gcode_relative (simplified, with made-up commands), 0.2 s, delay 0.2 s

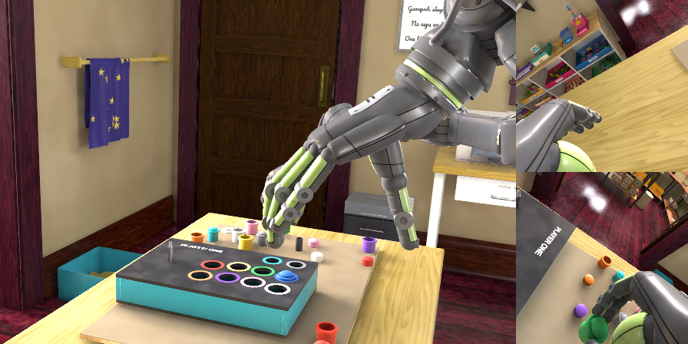R 486 -351 111, 0 1 -100, 93 -36 0, 27, tips 15 27 124, 24 68 125, 6 68 125, -10 41 57, -21 40 52. L 423 266 293, 0 0 -100, -100 0 0, 96, tips 15 12 123, 21 -106 124, 4 -106 125, -13 -107 122, -28 -104 102. Base. Camera 468 773 461, 6 -97 -23, -100 -8 5

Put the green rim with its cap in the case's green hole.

T1 G91 G1 X7.3 Y44.7 Z0.4 A-0.2 B0.1 C4.3 S11.8
T1 M100 (ring) 0.5 1.3 -1.0
